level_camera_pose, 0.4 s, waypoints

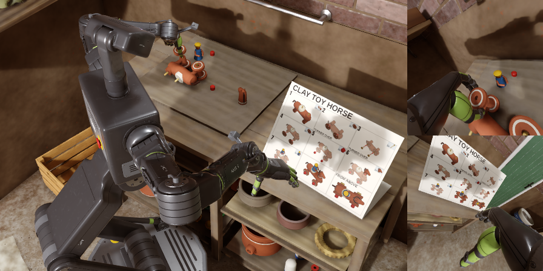R 168 1162 974, 0 100 0, 91 0 41, 96, tips 15 -12 123, 21 106 124, 4 106 125, -13 107 122, -28 104 102. L -140 1236 1799, 16 98 15, 21 12 -97, 49, tips 15 -16 124, 24 -80 125, 6 -80 125, -10 -43 56, -22 -42 51. Base. Camera 1359, -2 70 72, 100 3 0
R542790493500600500591500541096t500500500i500500500m500500500r500500500l500500500 L465809700516598515521512403049t500500500i500500500m500500500r500500500l500500500 B500500500

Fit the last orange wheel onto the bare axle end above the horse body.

L465809700516598515521512403034t501484498i499509499m500508499r499500501
